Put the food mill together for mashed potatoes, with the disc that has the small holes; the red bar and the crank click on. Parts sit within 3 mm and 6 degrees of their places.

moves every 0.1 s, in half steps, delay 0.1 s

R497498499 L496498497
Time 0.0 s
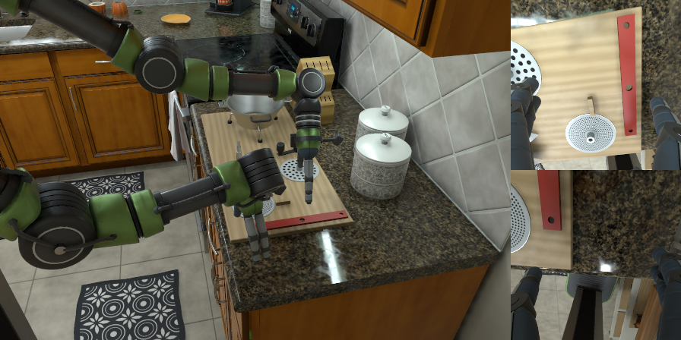C536 R498666423501600503538503408126t500425646i512574647m488574647e427607366 L535659465504600500498500400126t500575645i512426647m488426647e449584467

hold
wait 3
L495496498
hold
hold
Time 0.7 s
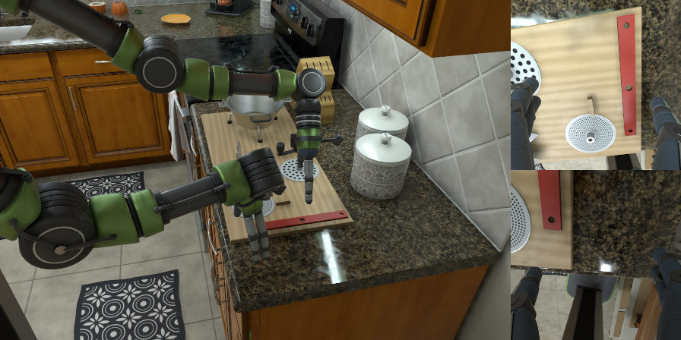C536 R498666423501600503538503408126t500425646i512574647m488574647e427607366 L535659465504600500498500400126t500575645i512426647m488426647e449584467

hold
R497496495t500501500i500499500m500499500 L496494500
R495488482501502497500t500509500i500491500m500491500 L484482509501496497500
R493478465502506495500t500512500i500488500m500488500 L467468520502492495500
R488470440501510493500t500511500i500489500m500489500 L441458534504486491500
R485466422502512490500t500510499i500490499m500490499 L421450547505480488500
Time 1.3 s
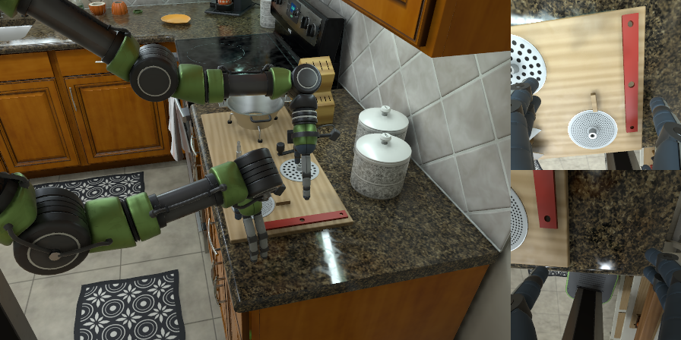C536 R498663417504600504535502406106t500438646i512561647m488561647e423609363 L530654469508600501503501400126t500575645i512426647m488426647e442592467

R482466407501514486500t500511500i500489500m500489500 L404450558506476486500
R483466400501516486500t500511500i500489500m500489500 L398452564505472484500
R484468398500518484500t500512500i500488500m500488500 L396456565504470482500
R484470398500520484500t500511497i500489496m500489496 L397458566506470481500
R483474396502520483500t500511492i500489491m500489491 L396460569506470481500
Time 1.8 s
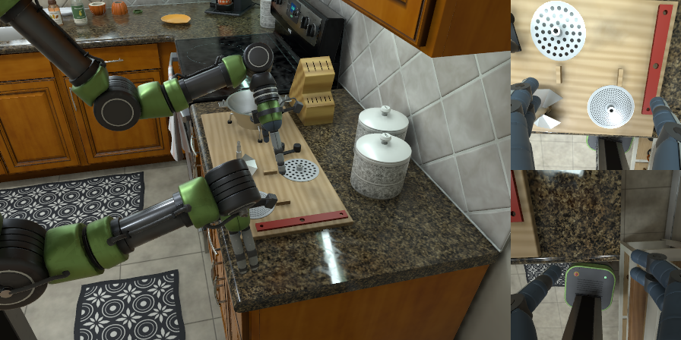C536 R495656396516599504523500403070t500455644i512543645m488543645e410616352 L509645483520598508524503403126t500575645i512426647m488426647e417610468

R483474396502520483500t500513485i500487484m500487484 L396462569507468483500
R483474396502520483500t500512487i500489488m500489488 L395462567507468483500
R482474399500520484500t500511492i500490493m500490493 L395464567507468483500
R482474399500520484500t500505498i500497499m500497499 L395464567507470483500
R484474398500518484500t500500499i500500499m500500499 L398466568507472483500
